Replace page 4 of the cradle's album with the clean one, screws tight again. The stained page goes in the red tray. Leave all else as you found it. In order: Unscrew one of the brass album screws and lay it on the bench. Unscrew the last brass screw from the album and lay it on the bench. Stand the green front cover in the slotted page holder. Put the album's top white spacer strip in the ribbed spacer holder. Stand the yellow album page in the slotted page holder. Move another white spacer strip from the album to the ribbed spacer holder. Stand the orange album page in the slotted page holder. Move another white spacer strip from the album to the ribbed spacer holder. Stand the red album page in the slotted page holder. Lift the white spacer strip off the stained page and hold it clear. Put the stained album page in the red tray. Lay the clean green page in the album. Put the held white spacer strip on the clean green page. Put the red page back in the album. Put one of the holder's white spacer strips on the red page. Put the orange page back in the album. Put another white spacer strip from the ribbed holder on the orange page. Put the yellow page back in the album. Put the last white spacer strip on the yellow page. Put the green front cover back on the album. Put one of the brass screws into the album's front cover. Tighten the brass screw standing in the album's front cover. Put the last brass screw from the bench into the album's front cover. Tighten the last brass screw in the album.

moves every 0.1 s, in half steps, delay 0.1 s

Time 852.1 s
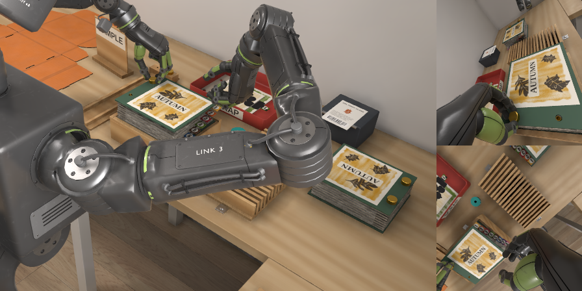C538 R507652498425547546540588475021t515529624i524564625m506565625r490540566l479539560e539620406 L472679547501600500402501517009t509463623i524437626m506442624r490457556l478458551e372634553

L498500494500522500500t505480492i497520493m500508496
Lt511486495i498516495
L492504496500504503500t510492498i498513496m500506498
Lt510493498i498511496
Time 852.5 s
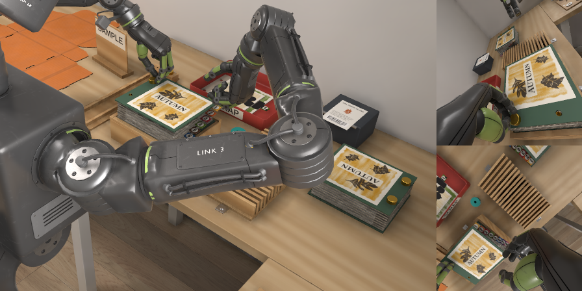C538 R508652498425547546540588475021t515529624i524564625m506565625r490540566l479539560e539620406 L472679547501600500404501527000t506453619i524441626m506443623r490457556l478458551e374634553

Lt510496500i498511497m499505499
L493502498t510497500i498510497m499504498r500500501l500500501
L496498498t509505502i499504498m500499499r500502502l501501502
L499496498t508516504i499496499m500493500r500502506l501502505
